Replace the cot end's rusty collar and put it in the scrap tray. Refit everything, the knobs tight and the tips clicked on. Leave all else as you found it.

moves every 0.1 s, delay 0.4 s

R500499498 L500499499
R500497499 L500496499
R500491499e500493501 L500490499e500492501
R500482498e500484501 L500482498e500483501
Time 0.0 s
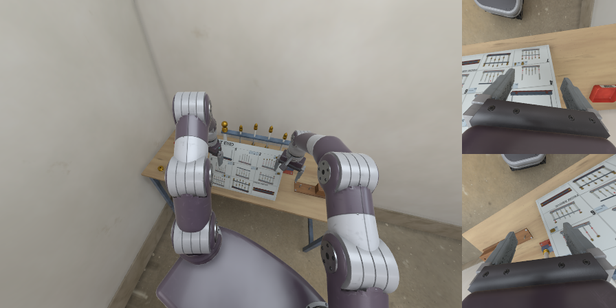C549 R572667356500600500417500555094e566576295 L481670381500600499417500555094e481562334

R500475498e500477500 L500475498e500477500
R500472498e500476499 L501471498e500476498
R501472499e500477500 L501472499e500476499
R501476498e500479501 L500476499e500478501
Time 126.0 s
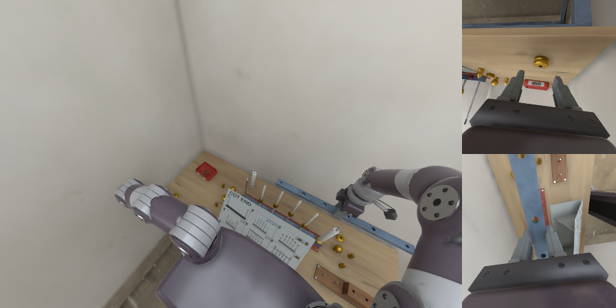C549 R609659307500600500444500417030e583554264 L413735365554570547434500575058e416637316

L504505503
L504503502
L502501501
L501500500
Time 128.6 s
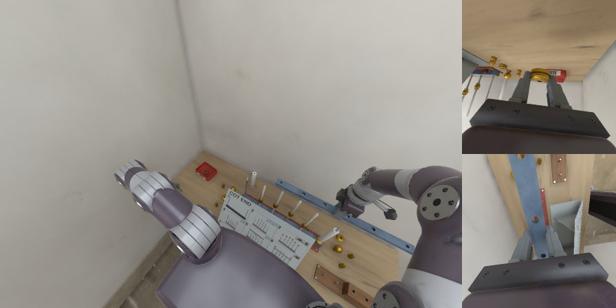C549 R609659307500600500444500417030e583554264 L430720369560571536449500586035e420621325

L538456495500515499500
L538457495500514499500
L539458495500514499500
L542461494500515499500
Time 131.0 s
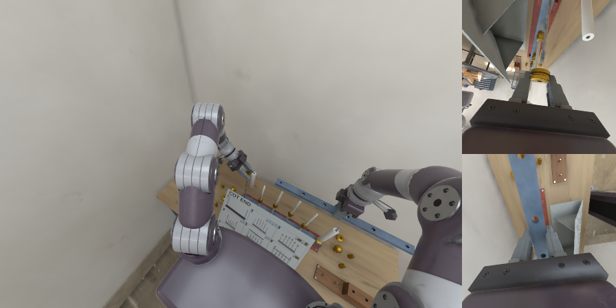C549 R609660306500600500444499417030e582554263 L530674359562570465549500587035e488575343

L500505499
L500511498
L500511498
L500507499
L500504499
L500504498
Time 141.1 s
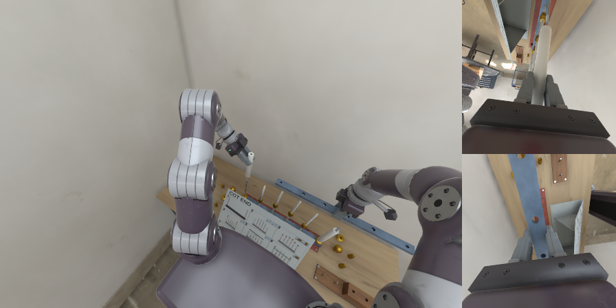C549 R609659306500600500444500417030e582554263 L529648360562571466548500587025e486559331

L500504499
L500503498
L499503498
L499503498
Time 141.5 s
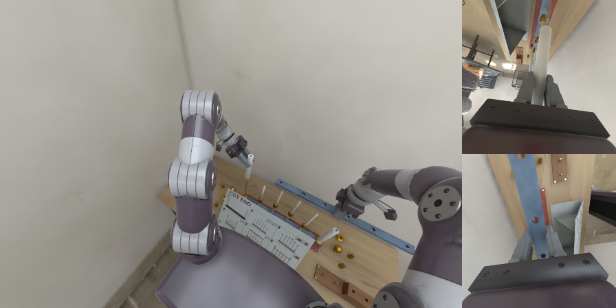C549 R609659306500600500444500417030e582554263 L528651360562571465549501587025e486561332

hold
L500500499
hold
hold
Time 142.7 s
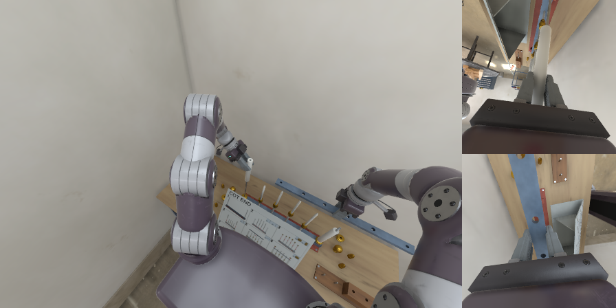C549 R609659306500600500444500417030e582554263 L529659360562571465549501587025e487565336

L500542499
L500542499
L501541499
L501539499
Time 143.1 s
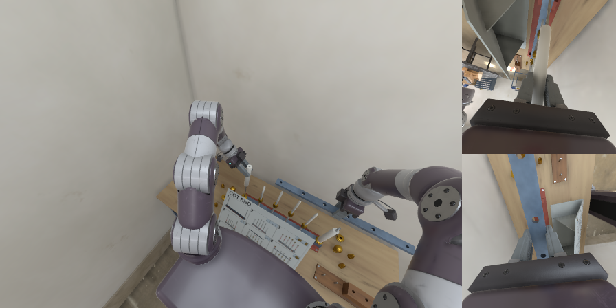C549 R609659306500600500444500417030e582554263 L528673360562571465549501587025e487574342

L501533498
L501526498
L501516499
L501509499
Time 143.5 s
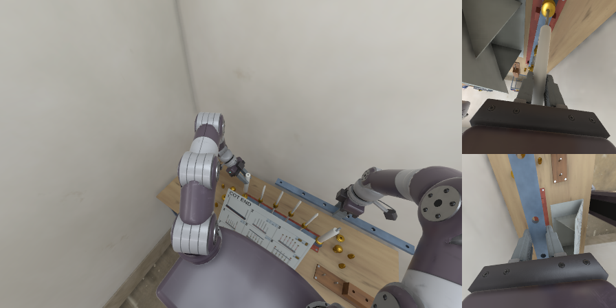C549 R609659306500600500444500417030e583554263 L529691360562570465549500587025e488588349

L501507499
L502506499500500501521
L502503499
hold
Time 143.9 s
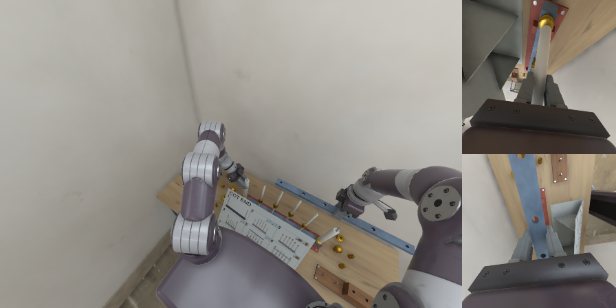C549 R609659306500600500444500417030e583554263 L529702360562570466548500587025e488598352

hold
hold
L500499498501500500500
hold
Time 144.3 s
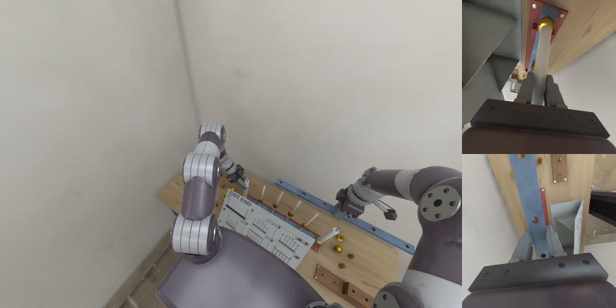C549 R609659307500600500444500417030e583554264 L529704361562570466549500587025e489601353

hold
L499498499
hold
hold
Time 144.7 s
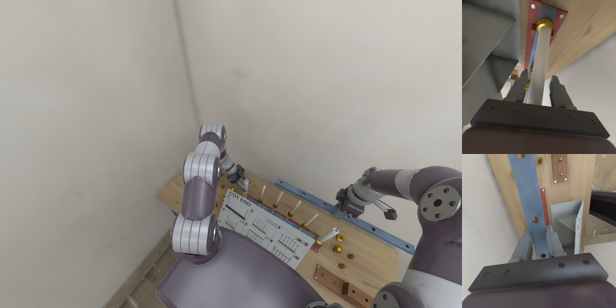C549 R609660306500600500444500417030e582554263 L529705360562571466548500588046e488601352

hold
R489497505 L494493501
R476497513 L488487505
R464497522 L483482509
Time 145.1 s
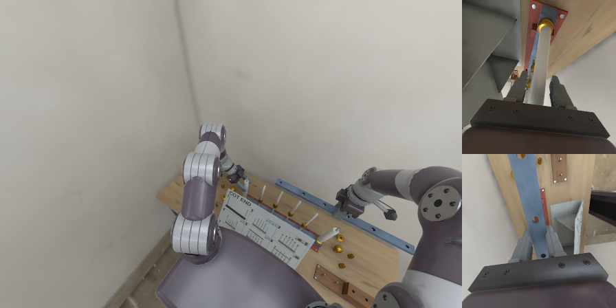C549 R609659306500600500444500417030e583554263 L529705360562571466548500588046e489601352

R456497528 L480482510
R452498531 L481484509
R452499530 L485489507
R456505527 L492493504
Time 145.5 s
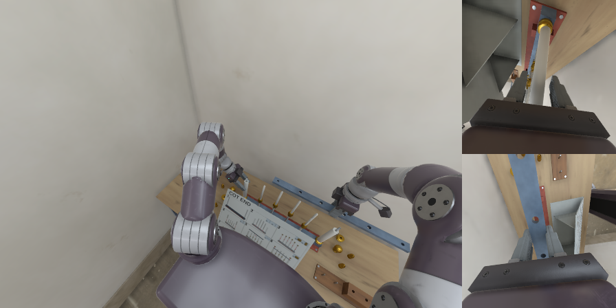C549 R604659309500600500444500417030e580554265 L526703361562571466548500588046e486599352

R464512522
R478518513
R491520505 L501499498
R498519500
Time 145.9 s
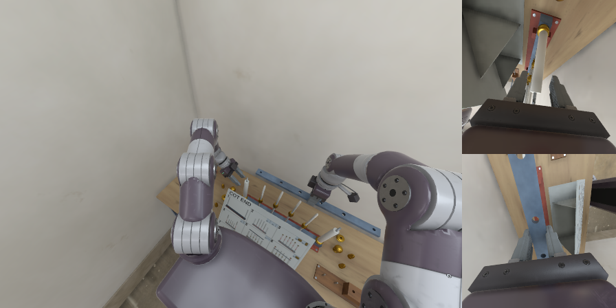C549 R586660322501600500444500417030e572556271 L519697365562571466548500588046e482595352

R500516498
R500515497
R500515498
R500515499
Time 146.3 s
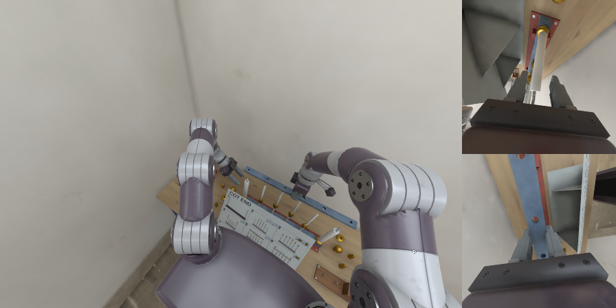C549 R576667328500600500444500417030e568562278 L519696366562571466548500588046e482595351

R500515498
R500515498
R501513498
R500507498
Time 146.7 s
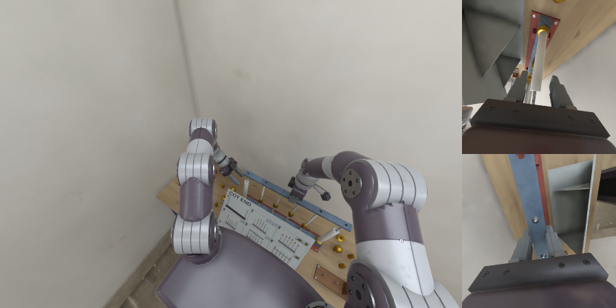C549 R576675329500600500444500417030e569566282 L519696366562571466548500588046e481595352

R500501498
hold
hold
hold
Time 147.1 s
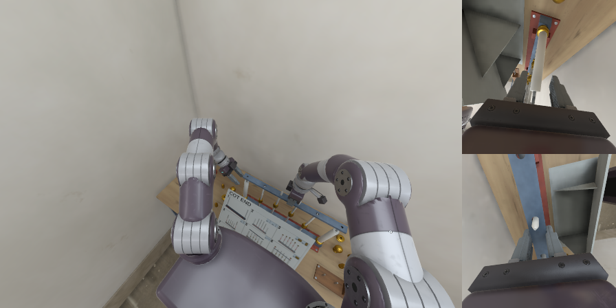C549 R576682329500600500444500417030e569571285 L519696366562571466548500588046e481595352

R500505499
R500512499
R500514498
R500510498
R500507498
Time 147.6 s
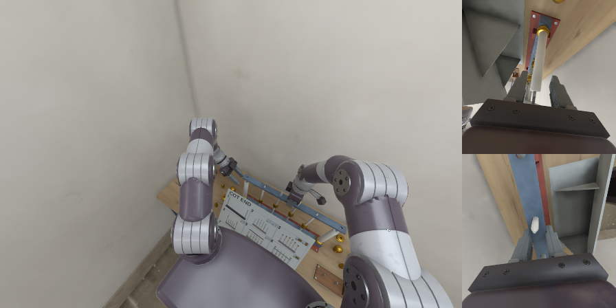C549 R576683328500600500444500417030e569571285 L519696366562571466548500588046e481595352

R500506499500500500522
hold
hold
hold
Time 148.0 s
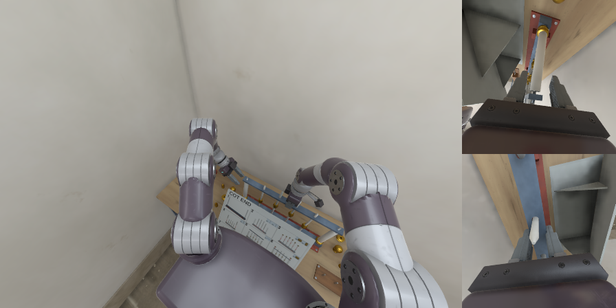C549 R576689328500600500444500417030e569575288 L519696366562571466548500588046e481595351

hold
R501499498
hold
hold
hold
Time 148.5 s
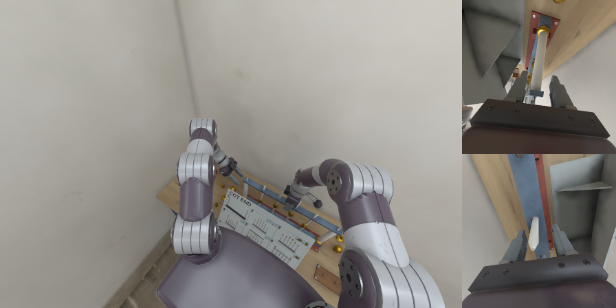C549 R576691329500600500444500417052e570577289 L519696366562571466548500588046e482595352

R500488499500500500506 L497501509504494498512
R500476499 L494504519507487496500
R501465498500501500500 L492505523510483495500
R503459496500502500500 L491505523511483496500
R513459495500505500500 L491505524511483497500
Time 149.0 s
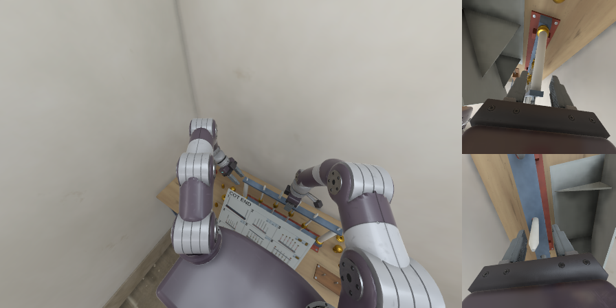C549 R576691329500600500444500417052e570577289 L519696366562571466548500588046e482595352

R523464493500508500500 L491505525511483498500
R534474490499511500500 L491506525512483500500
R541483488499513500500 L490505525512483501500
R546492486500515500500 L489505525512483502500
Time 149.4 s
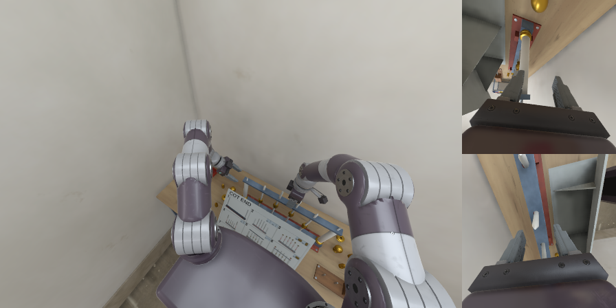C549 R577678328500600500443500418058e569568283 L516698375571569488529486595058e476596351

R548497485500516500500 L488505525512483503500
R549499484500516499500 L487506524511483504500
R550499484500516499500 L487506524511483505500
R549500485499515499500 L486507523511483506500
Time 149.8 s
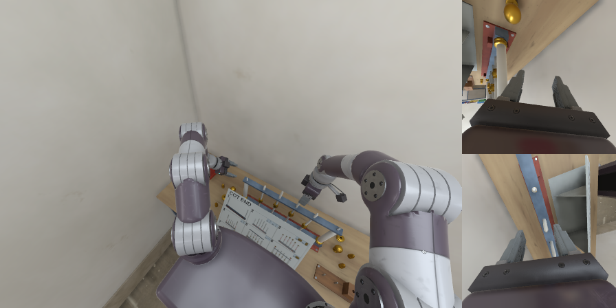C549 R589667325499600500432500427058e575561277 L512701386572568516506471595058e473598350

R550500485499515500500 L485507521510483507500
R550500485500515499500 L484509520509483508500
R550501484500515499500 L484511517508483509500
R549501485500514499500 L484514509507483510500
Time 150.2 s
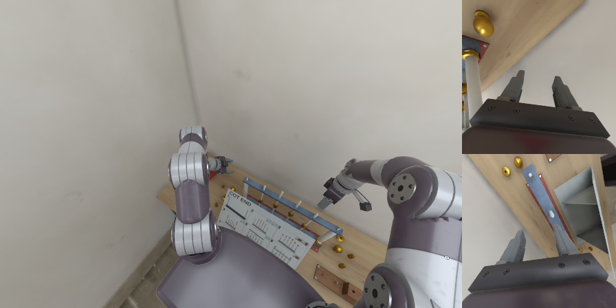C549 R608666319499600501417500444058e585562273 L507704397562566542486456589058e473601348

R547503485500513499500 L484516499506483511500
R539516488500511499500 L486518485501484511500
R529530491500508499500 L489517474496486510500
R517541494500506499500 L494515469491487508500
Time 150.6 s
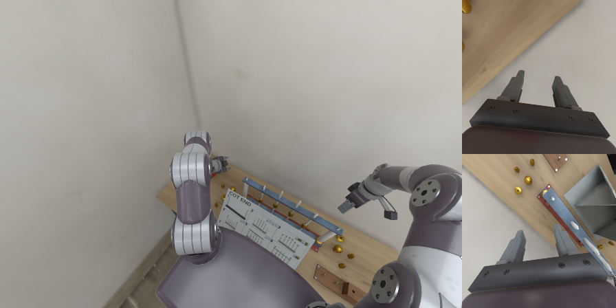C549 R628666313499600500407499463058e595565271 L501708405542565563472443577058e476605346

R508546496500504499500 L497513467488489506500
R502549498500503500500 L500512467484491502500
R500550499 L501511469482493499500
R499551499501502499500 L502509471481494498500
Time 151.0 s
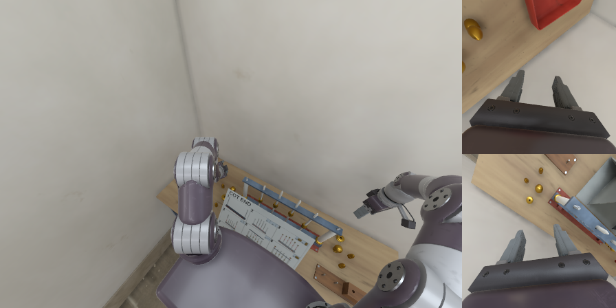C549 R644672309499600500402499478058e605572271 L495715401518568571465437569058e483609344

R499551499 L501509470481495498500
R499551499501502499500 L501509469480494498500
R499551499 L501509470480494499500
R501550498500502499500 L501508470481494499500
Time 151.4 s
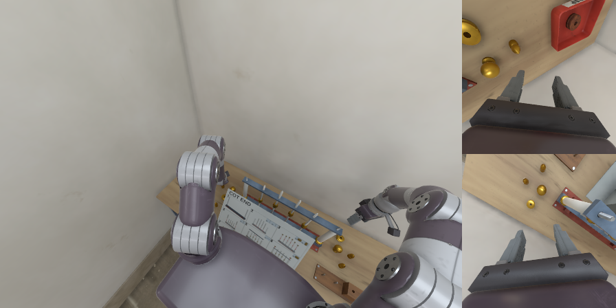C549 R647692308499600499402499482058e611586275 L494721389507582557458450576058e488605342

R504548495500503499500 L501509470481494500500
R510542492501505500500 L501512472481493501500
R515537488501506500500 L501515476482493501500
R517528487501505499500 L500519484487495501500
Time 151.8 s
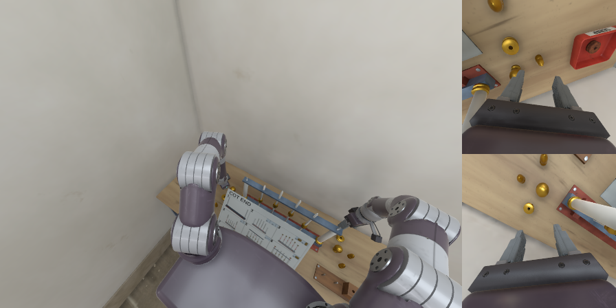C549 R647713308499600500401499485058e614602278 L495724377504594533450473583058e489602343

R515519489 L500520493492497501500
R509510494500501499500 L499513498
hold
R499500498
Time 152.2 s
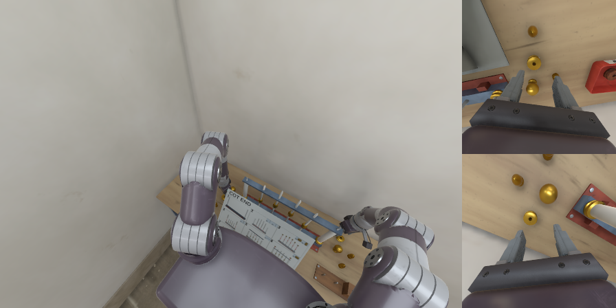C549 R650731305499600500400499491058e618619277 L495730365501600508442494582058e491605345

L500499499
hold
hold
hold
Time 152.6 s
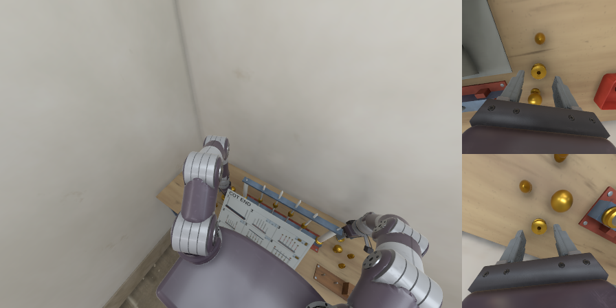C549 R655736303500600500400500494058e619626275 L495735364500600500440500580058e491610347

hold
L499499500
R499498500
L499499500
R499499500 L499500500
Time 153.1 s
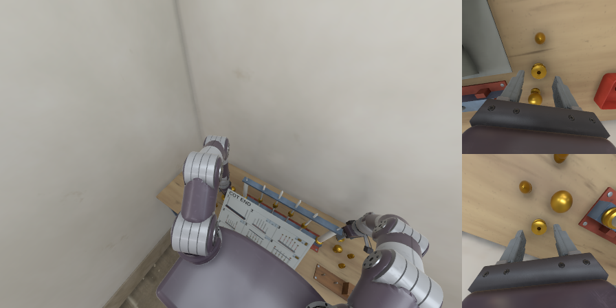C549 R655736302500600500400500494058e619625275 L495735364500600501440499580058e491610347

hold
hold
R499509500 L500509499
R499518500 L500519498
R499521500 L500522498
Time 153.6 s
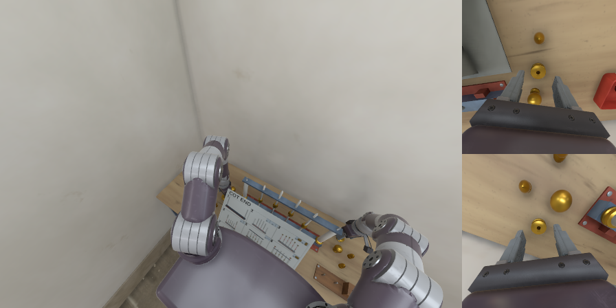C549 R654736303500600500400500494058e619625275 L495736364500600501440499580058e491610347

R500517500 L500517499
R500512500 L499512499
R499508499 L499508499
R500503499 L499504499
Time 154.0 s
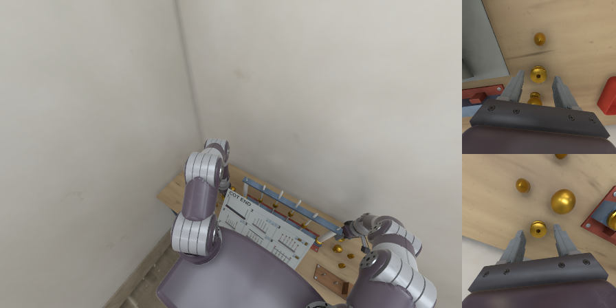C549 R654741303500600500400500494058e619630275 L495741364500600501440500580058e491614347

L500501499
R500499499
R499499499500500500460 L500499499500500500460
R499499499500500500460 L499499499500500500460
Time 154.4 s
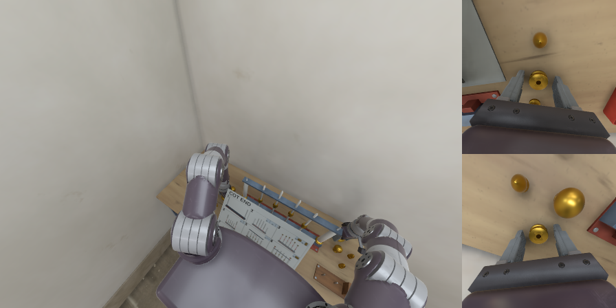C549 R654746303500600500400500494058e618636274 L495746364500600501440500580058e491620347

R499499499500500500460 L499499499500500500460
R499499499500500500490 L500499500500500499490
R500499499500500500490 L500499500500500499490
R500499499500500500490 L499499499500500500490
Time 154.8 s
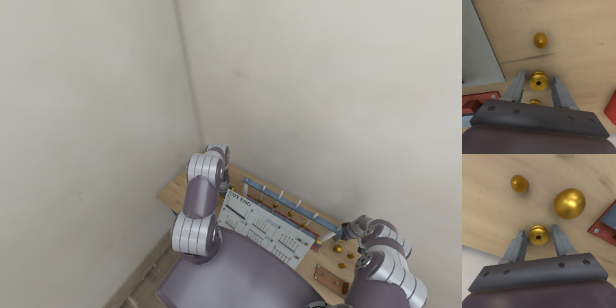C549 R654746303500600500400500494037e618637274 L495746364500600501440499580038e491621347

L499499499
hold
hold
hold
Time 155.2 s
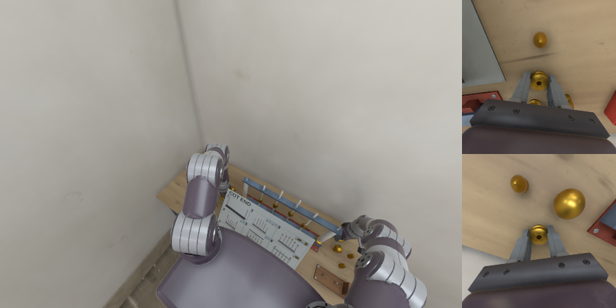C549 R654746303500600500400500494034e618637274 L495746364501600500440500580035e491621347

hold
R499486499501499500500 L500487499
R499472499501498500500 L500474499500497500500
R498456497500494500500 L501462502500491500500
R494448493499489500500 L503456503500485500500
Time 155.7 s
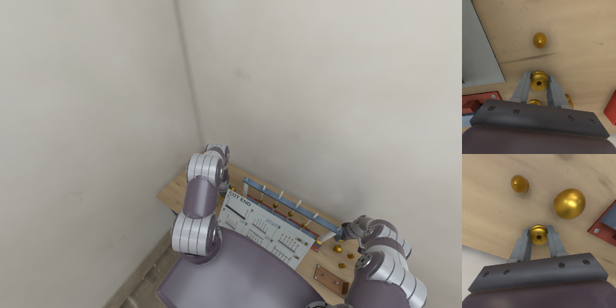C549 R654746303500600500400500494034e618637274 L495746364500600500440500580035e491621348

R489444489500486500500 L508451506500482499500
R485445485500486501500 L511450509499481499500
R483446482499487501500 L514450512499481499500
R482446482499486501500 L516449514499481500500
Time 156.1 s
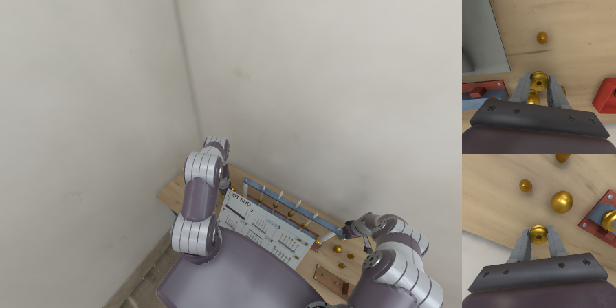C549 R654734302500600500401500488034e619625275 L495735364500600501434499575035e491612347

R480446483499485501500 L517449514499481500500
R478446486500485501500 L518449512500482500500
R474448490500483501500 L520449508500482499500
R471451495500482501500 L523449503499483499500
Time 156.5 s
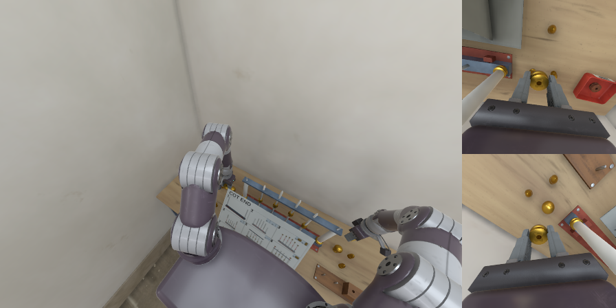C549 R648712297501600500405501469034e617600272 L500714368501600501416500554035e493594344

R469456501499481500500 L527451497499484499500
R468462507499480500500 L529455491499486500500
R468469511500479501500 L531461484499488500500
R470474513500480501500 L531466479499490500500
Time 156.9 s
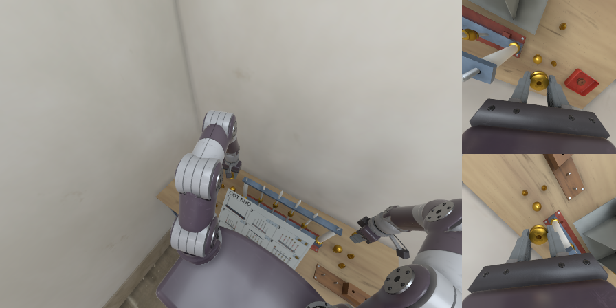C549 R638690292500600501415501448034e609578267 L508694373500600501405500531035e497579338

R473480513500482501500 L526475479500492499500
R477485512500485501500 L519483483500495499500
R486491508500491501500 L510491490
R494496503500496500500 L503496496499499500500
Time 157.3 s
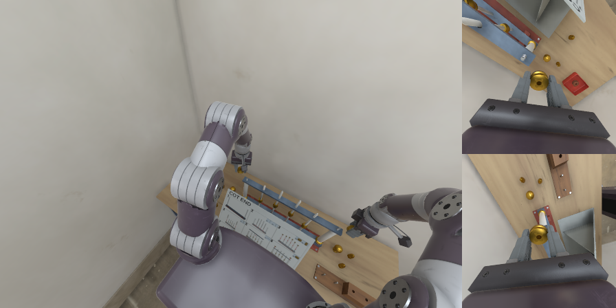C549 R626676295500600500433500426034e597564264 L520676368500600500401500512035e501566329

hold
hold
L500499499
hold
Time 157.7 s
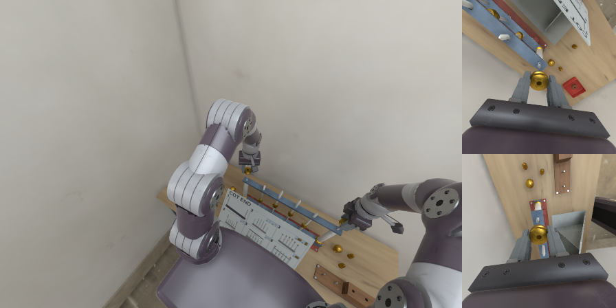C549 R619671300500600500446500416034e591560265 L526670363500600500400500506035e504561322

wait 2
R502510498e500499501 L499510497e501508501
R504520496e512511509 L499521494
R505522497 L500522494
R503516498 L500516497
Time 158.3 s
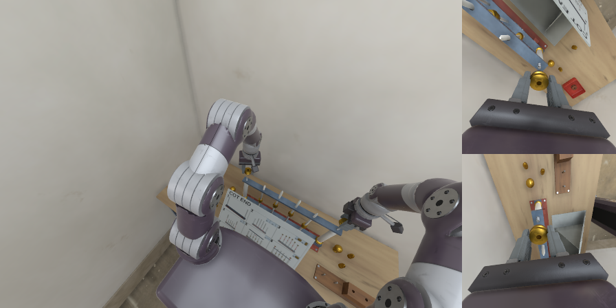C549 R618671300500600500447500415034e590560265 L527670362500600500400500505035e504561322

R501511498 L500511498
R499507498 L499507498
R499505499 L499505498
R499504499 L499504499
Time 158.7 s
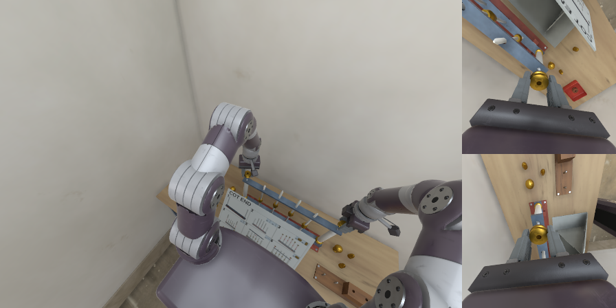C549 R620677299500600500447500415034e594563268 L527677361500600499400500505035e505565324

L499502499
hold
R499499499
R499499499
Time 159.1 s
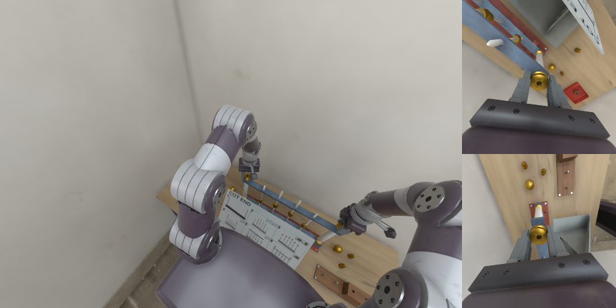C549 R620682299500600500447500415034e595566269 L527681361500600500400500505035e506567325

R499500499 L499500499
R500506499 L500506499
R500512499 L500512499
R499512499 L500512499
R499508500501500500518 L499509499500500500517
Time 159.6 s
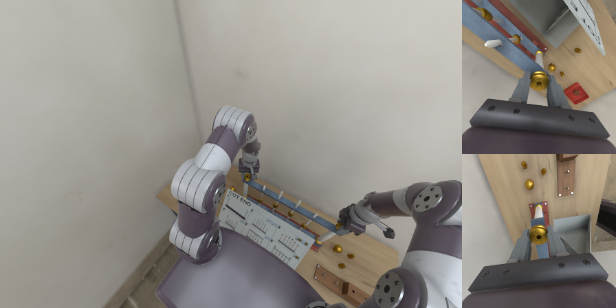C549 R620682299500600500447500415034e595567270 L526682360500600500400500505035e506568326

R499504499
L499500499
hold
hold
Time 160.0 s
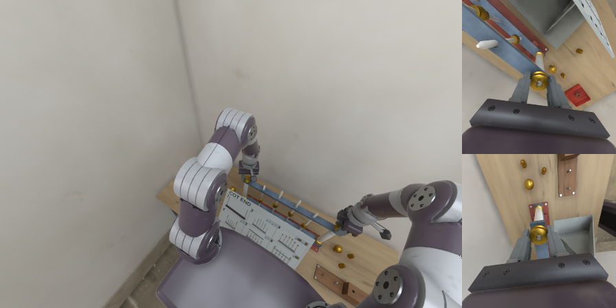C549 R620687299500600500447500415035e597569271 L527687360500600499400500505035e507571327

hold
R500491499500500500506 L500487499500500500506
R500483499 L499474500500499500500
R504480497 L494471504501493500500
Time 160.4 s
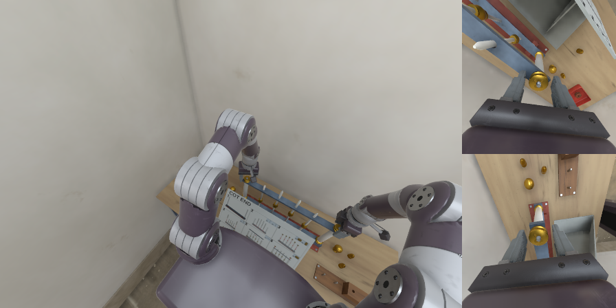C549 R620688299500600501447500415052e597570272 L527687361500600500400500505052e508571328

R508482494500499500500 L489478509500486500500
R515485493500498500500 L486490514500482500500
R520488492499497500500 L484499518500480500500
R525498490499497500500 L483503519500480500500
